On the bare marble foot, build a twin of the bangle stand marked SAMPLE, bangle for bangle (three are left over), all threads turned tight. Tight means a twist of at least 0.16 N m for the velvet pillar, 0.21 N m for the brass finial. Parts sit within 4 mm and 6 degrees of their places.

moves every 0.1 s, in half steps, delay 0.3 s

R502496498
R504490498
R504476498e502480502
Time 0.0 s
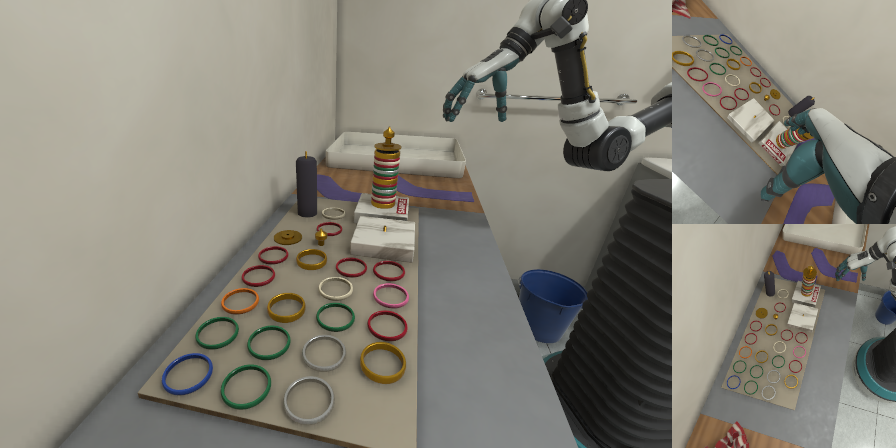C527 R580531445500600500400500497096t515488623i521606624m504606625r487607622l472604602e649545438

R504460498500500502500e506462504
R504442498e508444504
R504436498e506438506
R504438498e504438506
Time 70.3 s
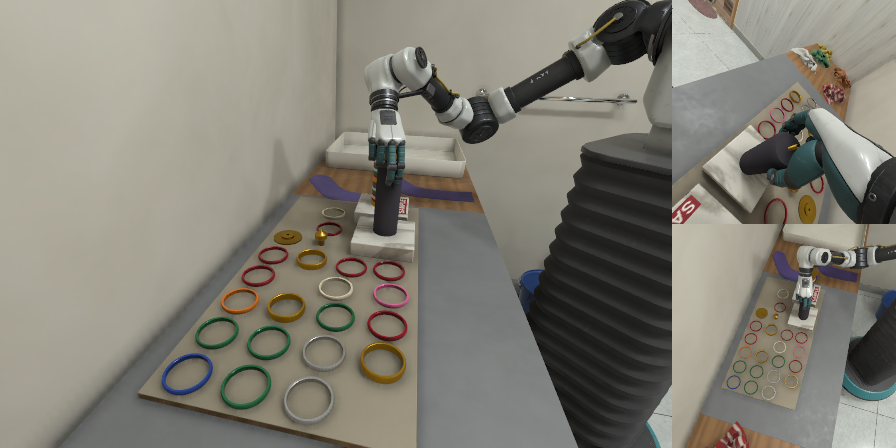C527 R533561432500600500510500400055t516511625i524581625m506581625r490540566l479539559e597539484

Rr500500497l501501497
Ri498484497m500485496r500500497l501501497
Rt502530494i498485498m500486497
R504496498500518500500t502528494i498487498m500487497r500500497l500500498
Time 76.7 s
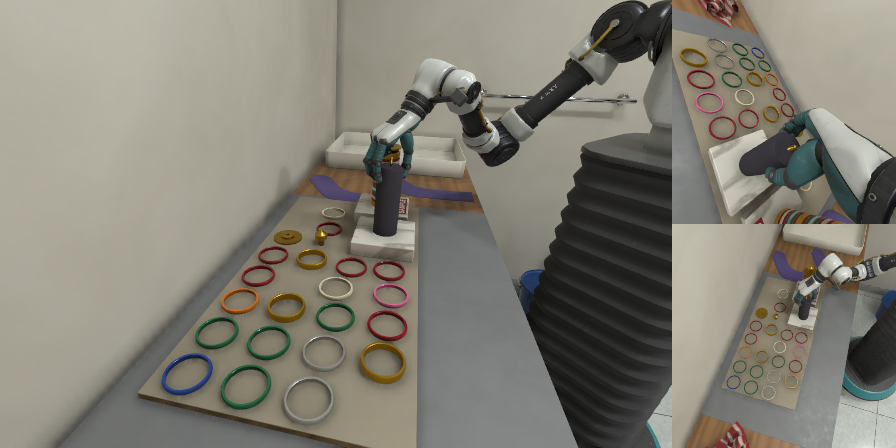C527 R532561432500600499409499459050t519512625i523578626m505577625r490543556l478542551e612554480

R502496498502534500500
R500496500500534500500t503523496
R502496502500530500500t506523496m499487497
R502496502500520500500
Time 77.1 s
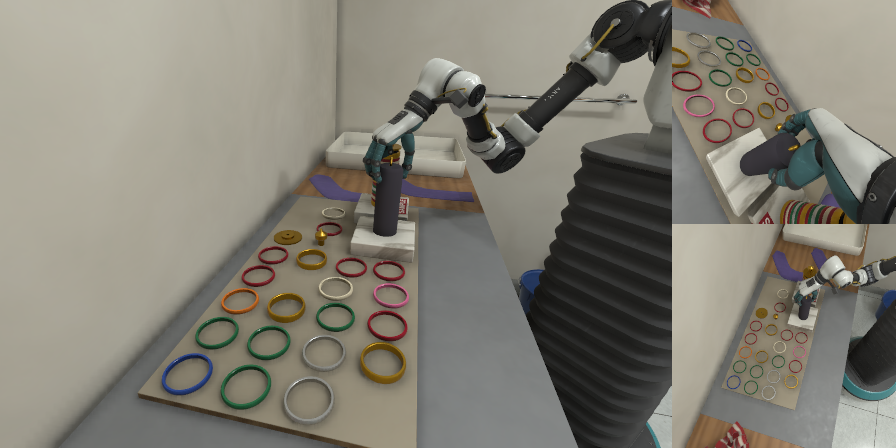C527 R533561431500600500403500476051t512513624i524577625m507579625r490543556l478542551e613558471

Rt509523497i498491499
hold
R502496502502502500500t510523497
hold
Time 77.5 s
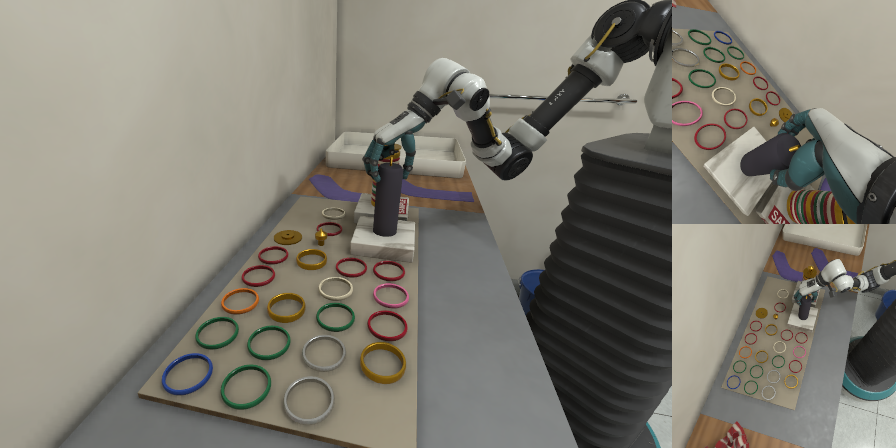C527 R533561431500600500401500489050t511513624i525577625m507579625r490543556l478542551e614559466

hold
Rt506521497m499489498
Rt502510499i499496499m500495499
Rt499500500i500501500m500501500
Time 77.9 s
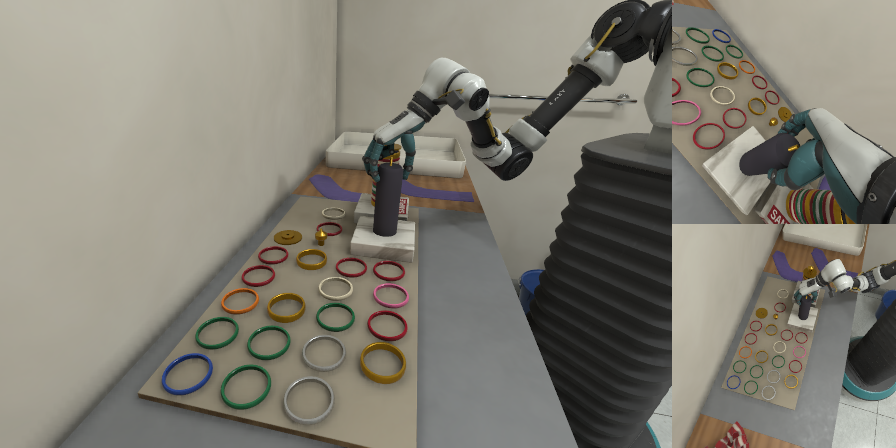C527 R532561432500600500401500489052t515512625i525578625m507579626r490543556l478542551e614559465

Rt499497500i500503500m500503500
Rt500496500i500504500m500504500
Rt500494500i500508500m500507500r500498502l500499501
Rt500496500i499506500m500505500r500498506l501498505
Rt500499500r500500505l500499504
Rr500499503l500499503
Rm499500500r500500502l500500502
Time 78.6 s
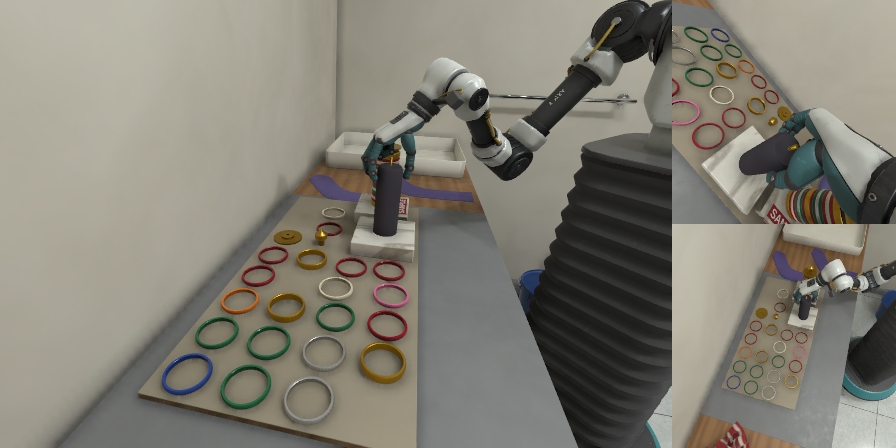C527 R532561432500600500401500490063t515507625i525585626m507585626r490541557l478541552e614559465

Rr500500502
Rr500500502
Rr500500502l500500502
Rr500500502
R504490496t500494500i500506500m500506500r500500502
R503468488498498500500l501500501
R503448470494496500500r500499501
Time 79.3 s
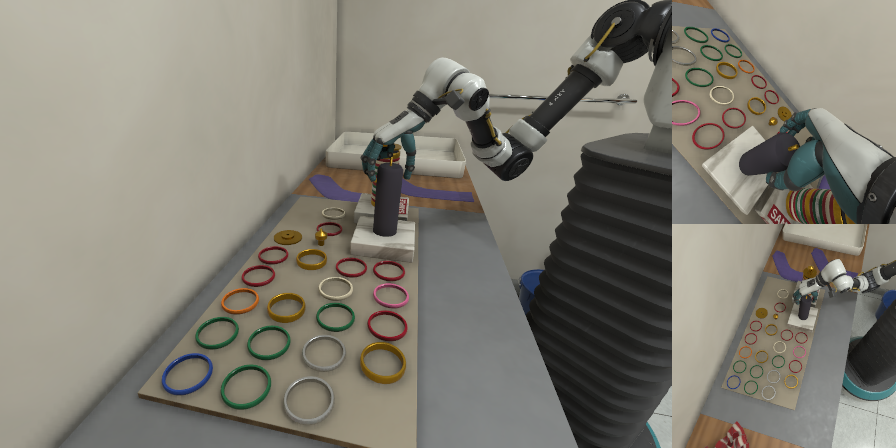C527 R532561432500600500401500490065t515507625i524586625m506586626r490541564l478540558e614559465

R503446438490494500500
R500464410486490501500l500499501
R493490390484488499500
R478512387480484499500
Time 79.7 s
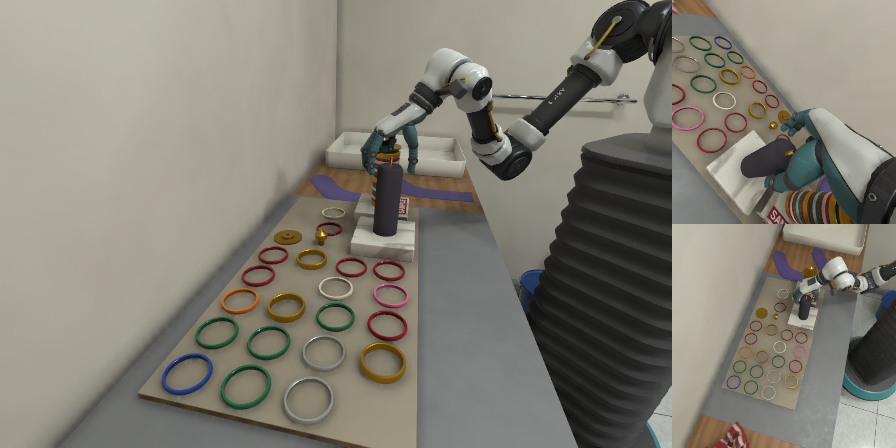C527 R533554427500600497401500488076t515501625i524592626m506592626r490540566l479540559e610558459

R461528396478484499500
R447538404476482499500
R441542407476484499500
R445544407478486499500
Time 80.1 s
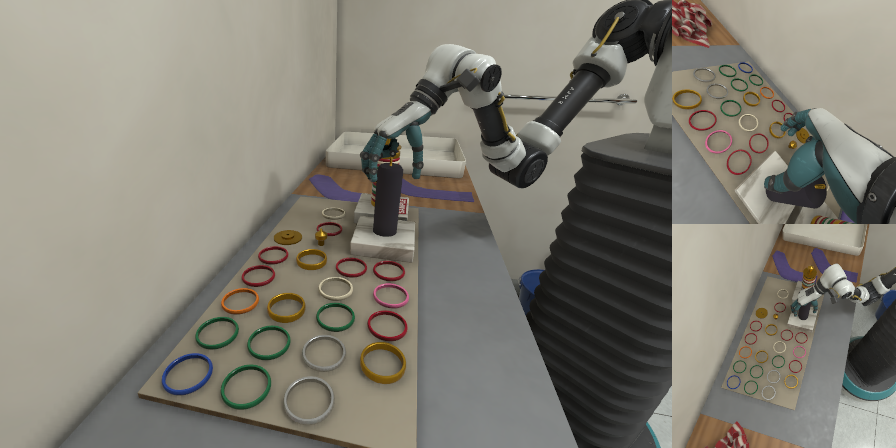C527 R530554408502599487402499480076t515501625i524592625m506592626r490540566l478539560e610557444

R458542410482492499500
R470538421488494501500
R486522453
R495506482496500502500
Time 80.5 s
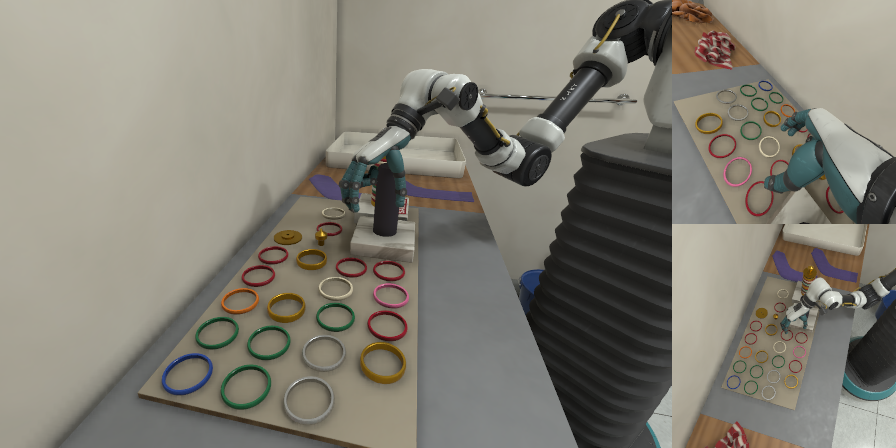C527 R520563390506596474404498471076t515501625i524592625m506592626r490540566l478539560e607553437

hold
hold
R504498500
hold
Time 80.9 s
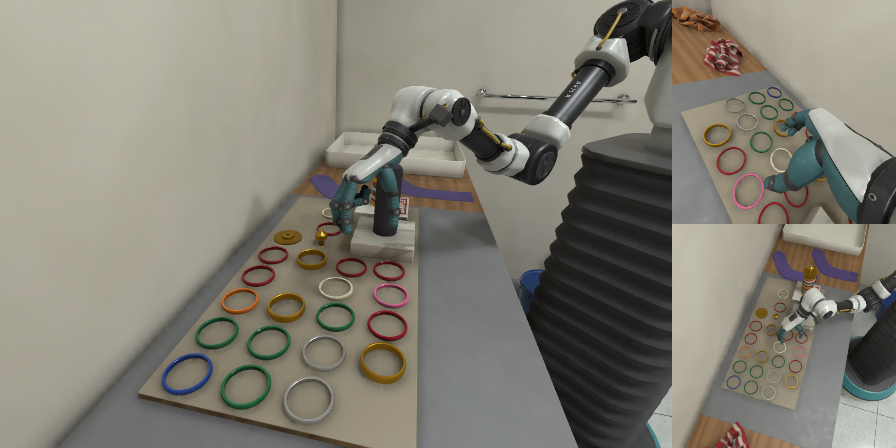C527 R517567382506595470405496469076t515501625i524592625m506592626r490540566l478539560e607551431

R504500498
R502510500e496512502
R502530500e496532502
R502550502e496550502
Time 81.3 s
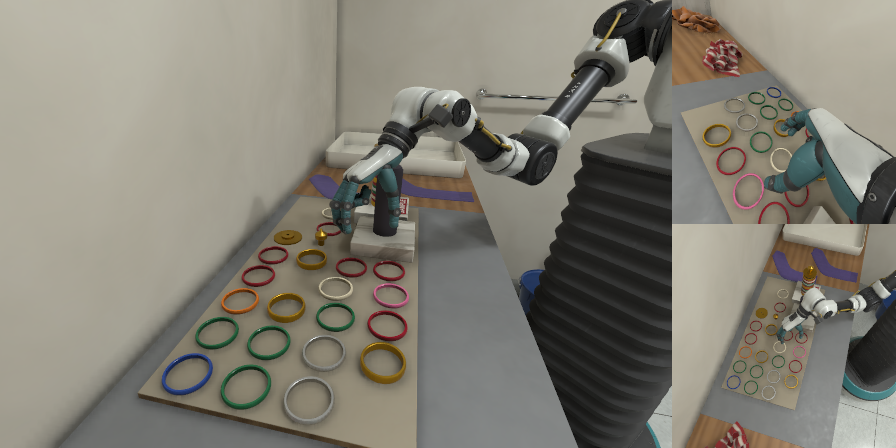C527 R517567382506595469405496469076t515501625i524592625m506592626r490540566l478539560e607551431

R502556500e496556502
R502548500500500500500e496554502
R502536498e494550500
R504518500e492540498
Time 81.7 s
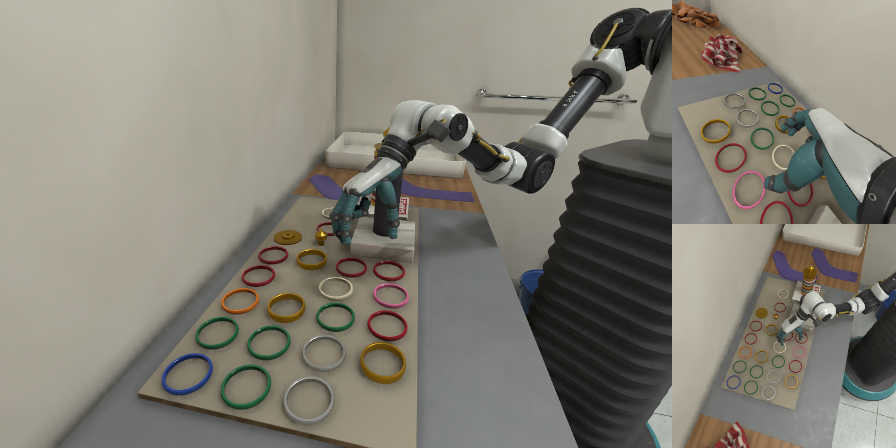C527 R517575382506595470405496469076t515501625i524592625m506592626r490540566l478539560e607558432

R502502500
R502492500
hold
hold
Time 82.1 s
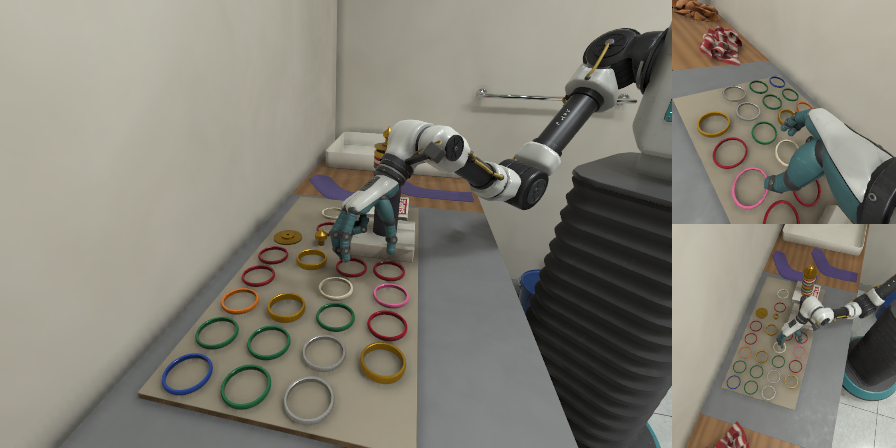C527 R517581382506595470405497469076t515501625i524592625m506592626r490540566l478539560e606566431

hold
R507500474494498500500
R511502445488494499500
R514516417476490495500
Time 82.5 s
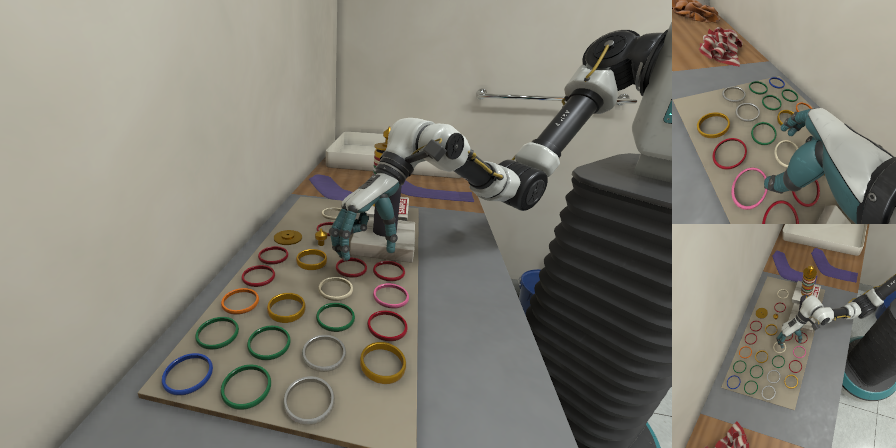C527 R517580382506595469405496469076t515501625i524592625m506592626r490540566l478539560e606566431

R511534405470488493500
R505548398464488492500
R501548392462488492500
R501540388459486490500
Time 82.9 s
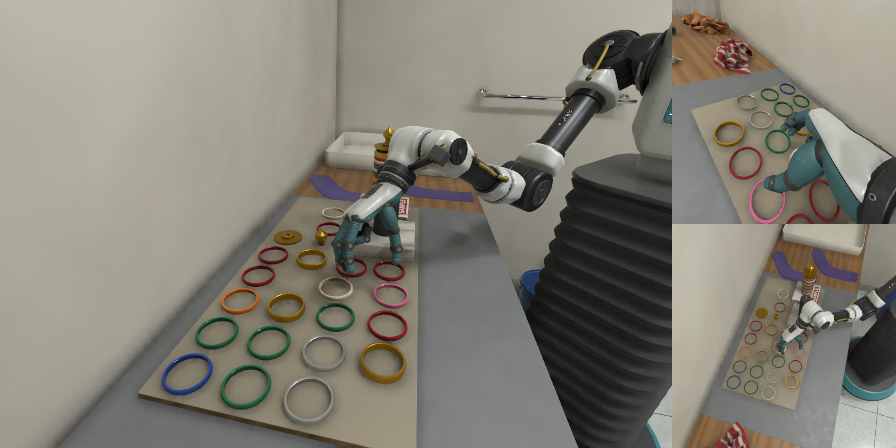C527 R518582371510591461406495466076t515501625i524592625m506592626r490540566l478539560e607565428

R503534392461486490500
R508532414465488490500
R509536441472492491500
R509526472482496495500
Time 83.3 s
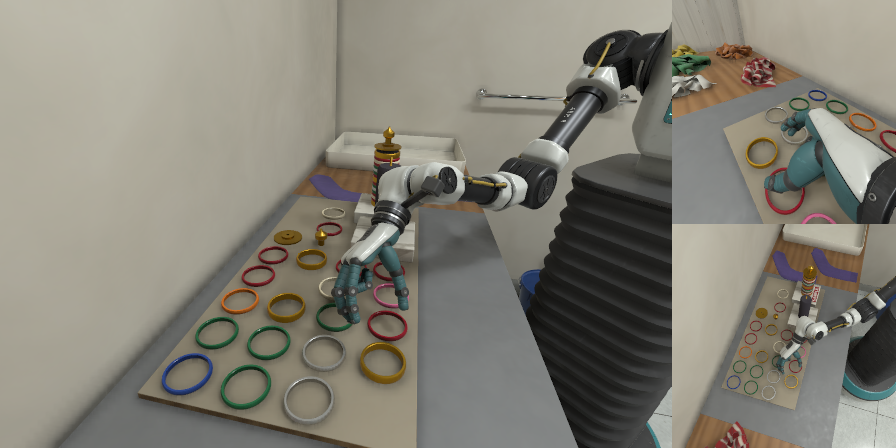C527 R519591348521577439410492458076t515501625i524592625m506592626r490540566l478539560e604559421

hold
hold
hold
hold
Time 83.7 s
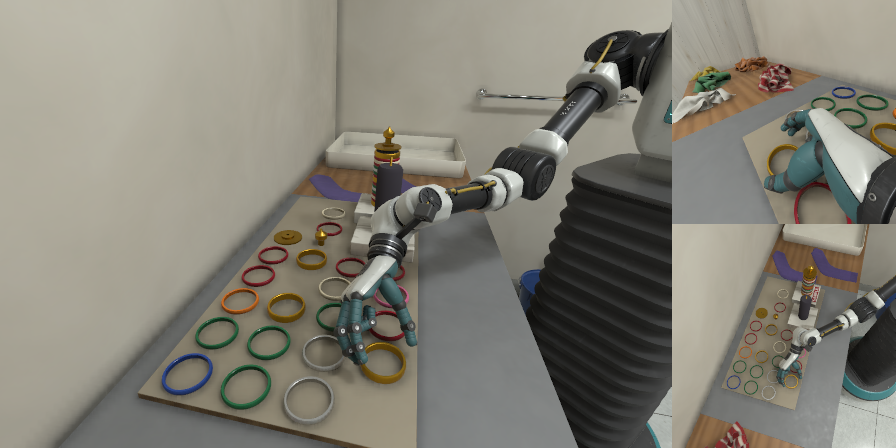C527 R520596340527567431411490456076t515501625i524592625m506592626r490540566l478539560e600555419

hold
R502508504
R500518508
R500526510
R500528504t500505500i500495500m500494500
R502528500t500501500i500499500m500499500
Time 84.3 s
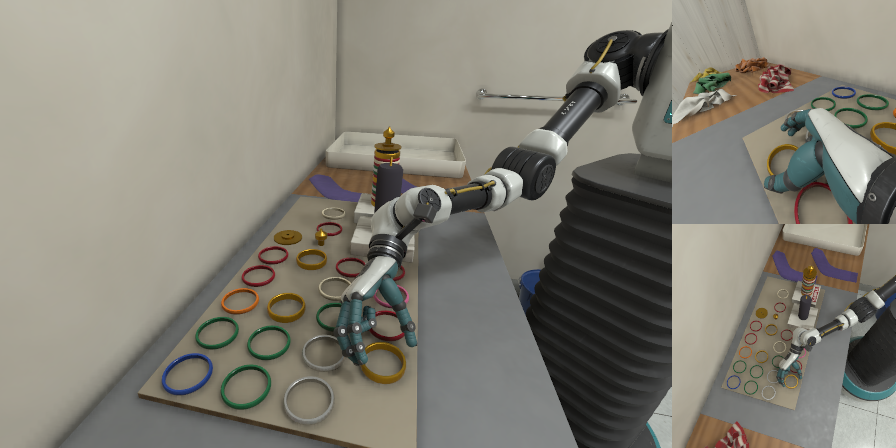C527 R520597340527567431411490456076t515501625i524592625m506592626r490540566l478539560e600555419

R504524500t500505500i500497500m500497499r500501499l501501499
R506516500i500496500m500495500r500501500l501500500
Rm500495500
Rt496505500i500496500r500500501
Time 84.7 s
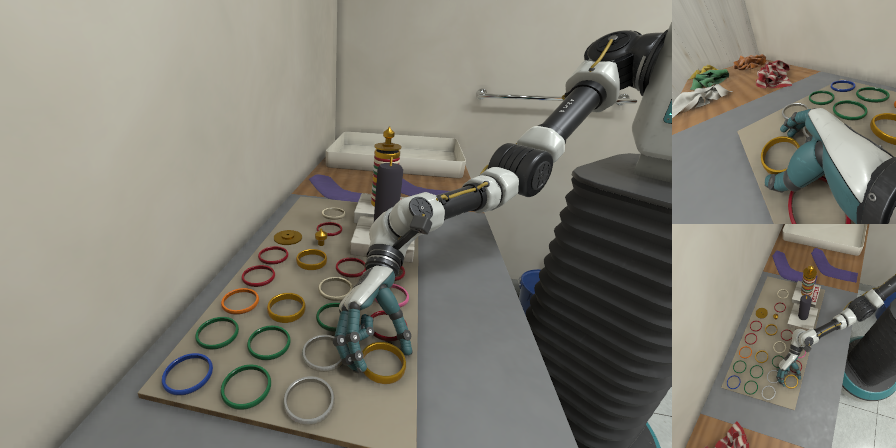C527 R520602341527567431411490456071t516503625i524589626m506589626r490540566l478539560e598552419

R508512498i500496500m500495500
hold
hold
Rt495506500m499500500
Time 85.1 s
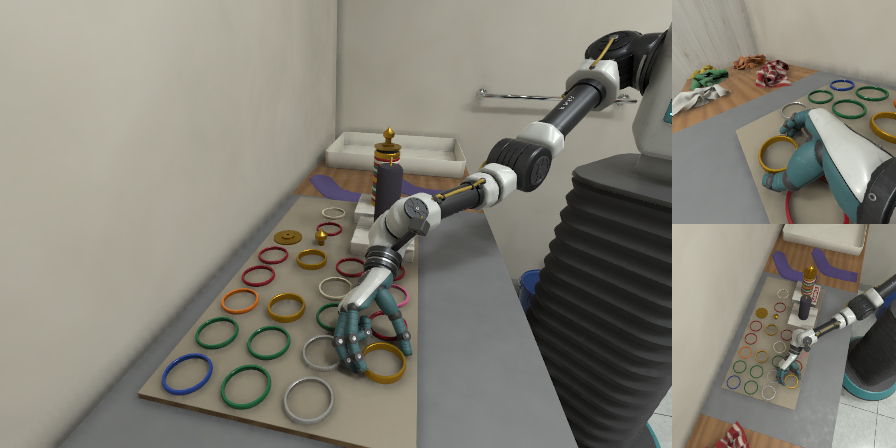C527 R519603341527567431411490456069t519502624i524584625m507589625r490540566l479539560e597550419

R510508498
R510502498i500498500m499498500r500500499
R508496496t496508501i500497500m499496500r500500497l500500498
R508488496m499495500l500500497
R506480498t497507500i500497500r500500497
R504468500m500497500r500500497l500500497
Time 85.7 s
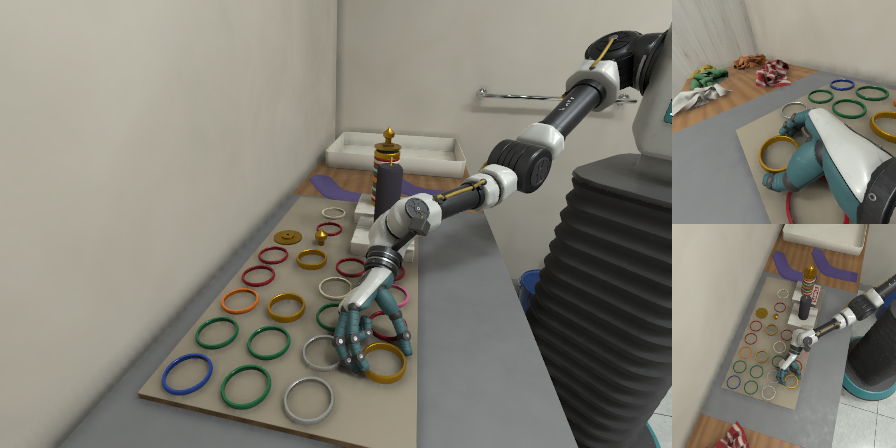C527 R520603341527567431411490456067t519503624i524583626m507589625r490540566l479539560e597551419

R504450506498502502500t500504500m500496500r500500497
R505430518498510502500t501505500i500498500m500495500l500501498
R506416540500518500500r500501498
R505404560500522500500l500501499
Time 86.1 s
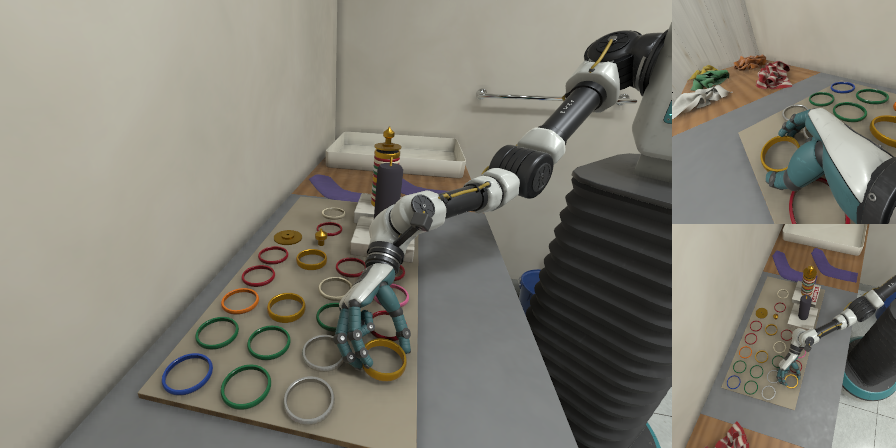C527 R520598341526567431411490456061t516507625i524579626m506587625r490540561l479539555e600555420

R504402576500524500500
R500404586500526500500
R498406592500528500500
R499410596500528500500
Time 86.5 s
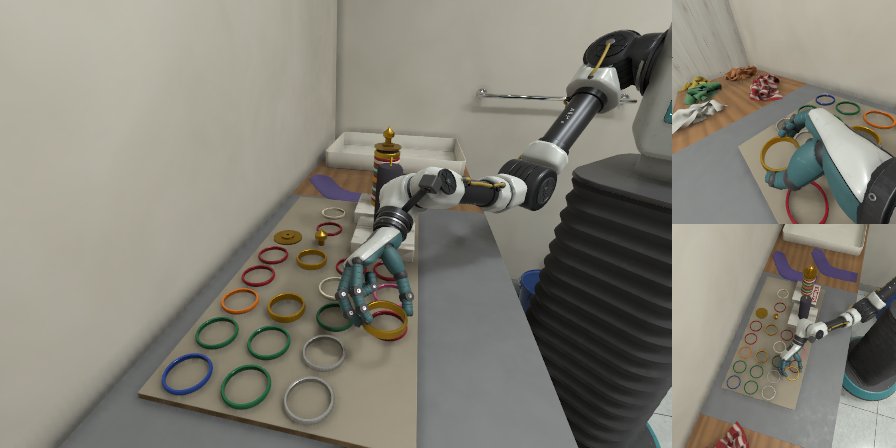C527 R520584349518567428406489466060t517507625i524578626m506587626r490541560l479540554e606563424

R501412598500530500500
R501414600500530500500
R503416600500532500500
R505420602500532500500
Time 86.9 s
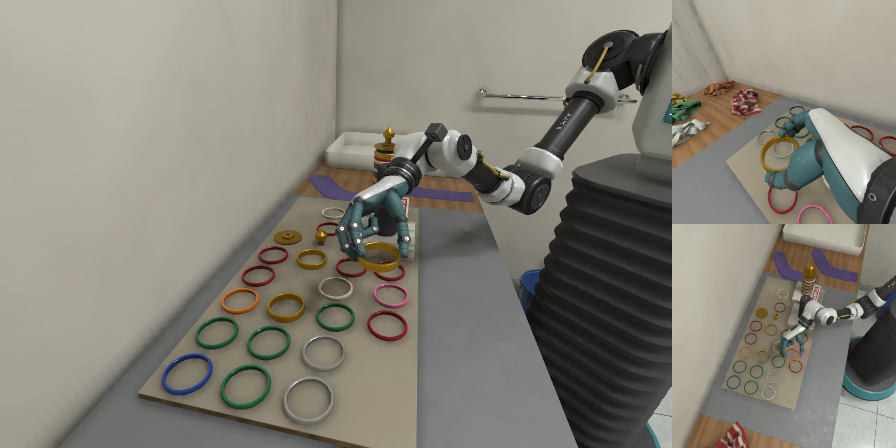C527 R519568366505567426402489484060t517507625i524578626m506587626r490541559l478540554e610569433

R511424604500534500500t501505500i499498500m500495499
R515426607500534500500
R521432609500534498500
R528438613500534498500
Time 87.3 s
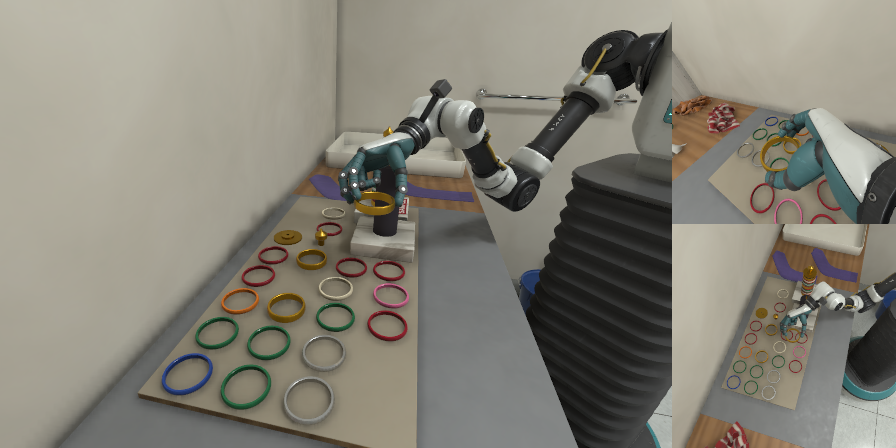C527 R519551388487567426401489507060t517507625i524578626m506586626r490541559l478540554e609571446

R536448614500534500500
R544460616502534500500
R545476608502532500500
R545494594502530500500
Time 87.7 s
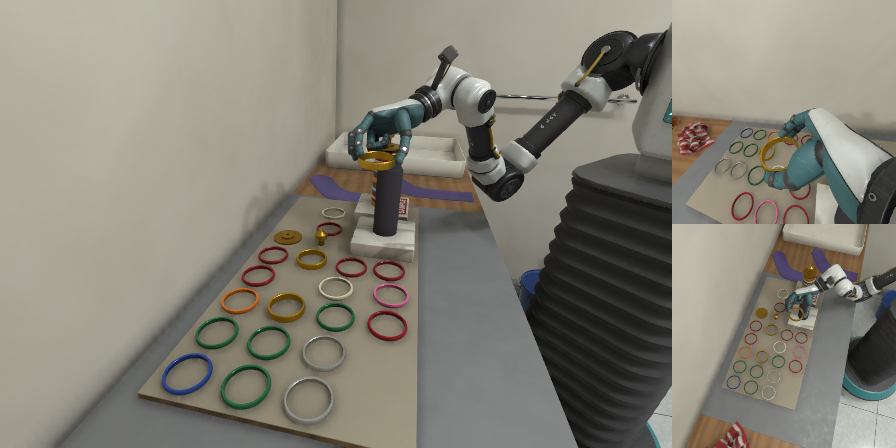C527 R522540409471566431405490529060t517507625i523578626m506586625r490541559l478540554e607570463

R542508578500526500500
R535528558500522500500
R528544539500518500500
R517544519500512498500
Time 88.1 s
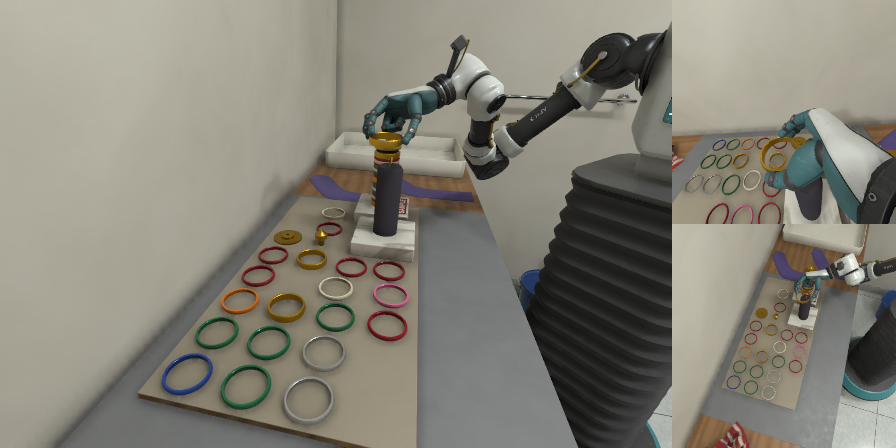C527 R529538426460566437412490546060t517507625i523578626m506586625r490541559l478540554e610566485

hold
hold
R500498496502500500500
hold
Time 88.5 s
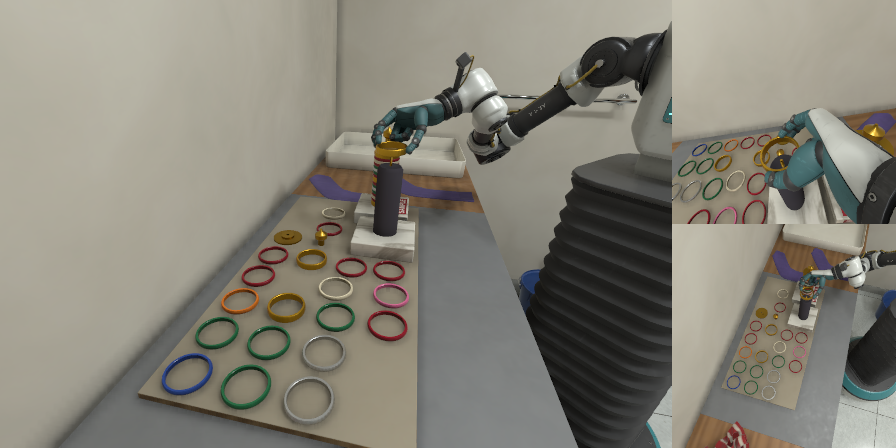C527 R533545434453566441417490555060t517507625i523578626m506586625r490541559l478540554e618560502

hold
hold
hold
hold
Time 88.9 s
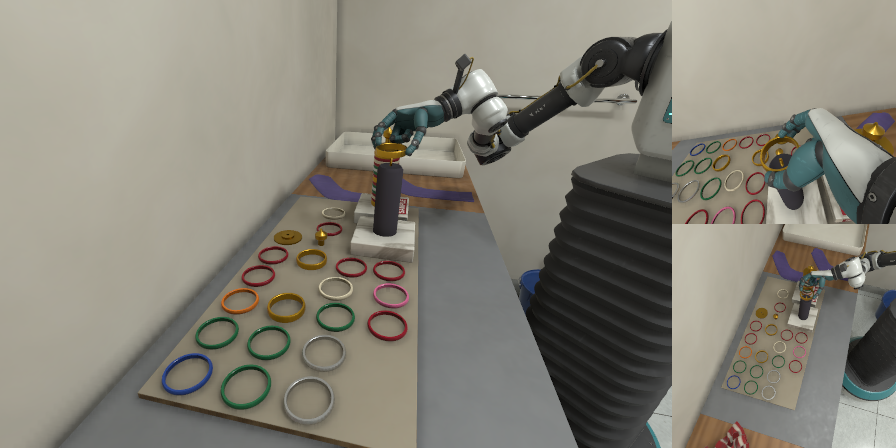C527 R533545434453567442417490555060t517507625i523578626m506586625r490541559l478540554e618560502

R500498494
hold
R500498494
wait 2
R502498496
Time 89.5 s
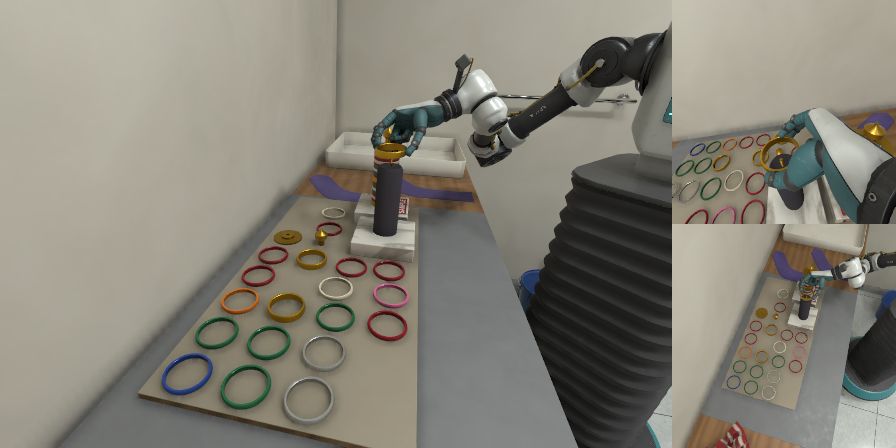C527 R533546434453567442417490555060t517507625i523578626m506586625r490541559l478540554e618561500

R502502494
R502518492
R502532490
R504542492
